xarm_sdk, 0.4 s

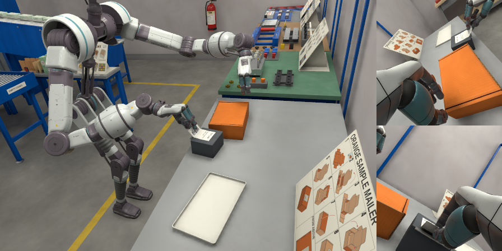R 669 -238 905, 64 -10 -76, 76 -12 64, 0, tips 22 50 152, 25 66 155, 9 54 82. L 848 107 950, 7 1 -100, -26 97 -1, 25, tips 22 -35 153, 30 -80 154, 6 -81 154. Base. Camera 1089 -1250 1565, -34 79 -51, 93 34 -10
right.set_servo_cartesian([669.0, -238.1, 905.0, 139.8, 0.1, 81.2])
right.set_gripper_position(0)
right.move_thumb(21.7, 50.0, 152.4)
right.move_index(25.0, 66.0, 154.5)
right.move_middle(8.8, 54.2, 81.9)
left.set_servo_cartesian([847.9, 107.3, 950.2, -179.4, 4.0, -164.9])
left.set_gripper_position(175)
left.move_thumb(21.7, -35.5, 153.5)
left.move_index(29.9, -80.4, 154.5)
left.move_middle(5.8, -80.5, 154.5)
base.move(0.0, 0.0, 0.0)

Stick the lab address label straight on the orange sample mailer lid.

right.set_servo_cartesian([674.5, -238.4, 932.6, 139.9, 0.1, 81.2])
right.move_thumb(22.6, 59.7, 149.1)
right.move_index(26.7, 55.8, 150.9)
right.move_middle(8.8, 54.7, 79.6)
left.set_servo_cartesian([847.6, 107.4, 950.4, -179.4, 4.0, -164.9])
left.set_gripper_position(177)
left.move_thumb(21.8, -35.5, 153.5)
left.move_index(29.8, -80.6, 154.5)
left.move_middle(5.8, -80.6, 153.6)
base.move(0.0, -0.1, 0.0)
